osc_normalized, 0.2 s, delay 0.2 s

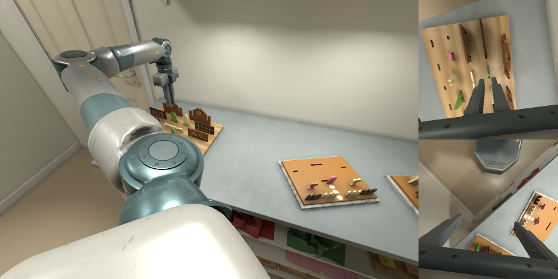R 601 -25 300, 0 0 -100, 0 100 0, 128. L 174 869 138, 0 0 -100, 74 67 0, 18. Base. Head 69 43. Camera 83 81 604, 26 68 -68, 93 -36 0

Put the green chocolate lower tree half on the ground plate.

[0.000, 0.000, 0.000, 0.000, 0.000, 0.000, -1.00, 0.008, 0.002, -0.152, 0.000, 0.000, 0.000, 0.72, 0.000, 0.000, 0.000, 0.000, 0.000]
